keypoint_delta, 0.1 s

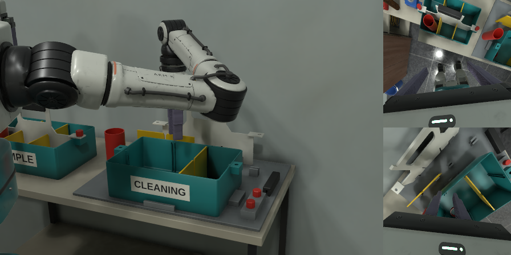R -48 407 1121, 0 100 0, 28 0 -96, 36. L -490 229 1051, 0 100 0, 100 0 7, 128. Base. Camera 1376, -1 33 94, 100 2 0

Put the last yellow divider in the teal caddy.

R488503527514500508488500495 L500500500500500500500500500 B500500500
